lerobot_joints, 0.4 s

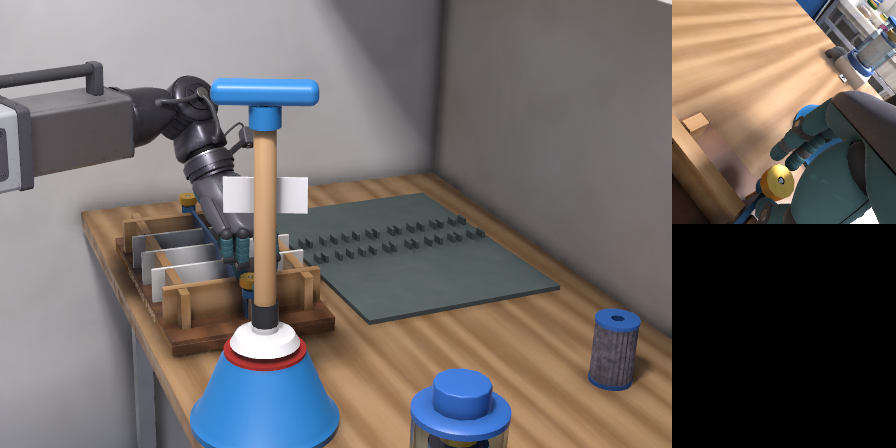R joints -24 89 119 -38 -89 94, 658 148 90, 4 0 -100, 37 -93 1, 33, tips 15 23 122, 24 71 123, 6 72 123, -8 30 75, -18 32 67. Torso joints 622. Base. Camera 329 -1124 683, 30 88 -37, 95 -32 2
{"j1.pos": -24.2, "j2.pos": 88.6, "j3.pos": 119.4, "j4.pos": -37.8, "j5.pos": -89.0, "j6.pos": 94.0, "grip.pos": 36, "thumb_x.pos": 15.1, "thumb_y.pos": 23.2, "thumb_z.pos": 122.0, "index_x.pos": 23.7, "index_y.pos": 71.4, "index_z.pos": 123.1, "middle_x.pos": 6.1, "middle_y.pos": 71.8, "middle_z.pos": 122.7, "ring_x.pos": -8.2, "ring_y.pos": 30.5, "ring_z.pos": 75.4, "little_x.pos": -18.0, "little_y.pos": 31.8, "little_z.pos": 67.2, "t1.pos": 622.3, "forward.pos": 0.0, "left.pos": 0.0, "turn_left.pos": 0.0}

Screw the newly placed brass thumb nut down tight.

{"j1.pos": -19.2, "j2.pos": 88.5, "j3.pos": 46.4, "j4.pos": -26.6, "j5.pos": -61.0, "j6.pos": 50.0, "grip.pos": 35, "thumb_x.pos": 15.1, "thumb_y.pos": 22.6, "thumb_z.pos": 121.7, "index_x.pos": 23.7, "index_y.pos": 71.3, "index_z.pos": 123.1, "middle_x.pos": 6.1, "middle_y.pos": 71.2, "middle_z.pos": 122.7, "ring_x.pos": -8.2, "ring_y.pos": 31.2, "ring_z.pos": 77.6, "little_x.pos": -18.1, "little_y.pos": 32.6, "little_z.pos": 70.3, "t1.pos": 622.3, "forward.pos": 0.0, "left.pos": 0.0, "turn_left.pos": 0.0}
